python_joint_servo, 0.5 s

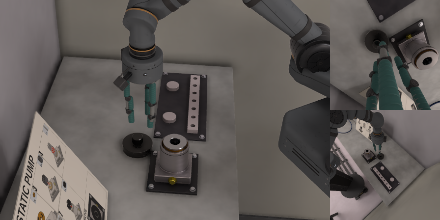R joints -17 -44 40 88 -17 61 65, 410 406 973, 0 -1 -100, -35 -94 1, 46. Torso joints 812. Camera -591 926 1880, 68 -40 -62, -49 -87 3
arm.servo_j([-0.295, -0.774, 0.699, 1.543, -0.293, 1.069, 1.138])
arm.gripper.move(0.046)
torso.move(0.812)

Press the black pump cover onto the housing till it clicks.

arm.servo_j([-0.289, -0.748, 0.840, 1.499, -0.261, 0.939, 1.152])
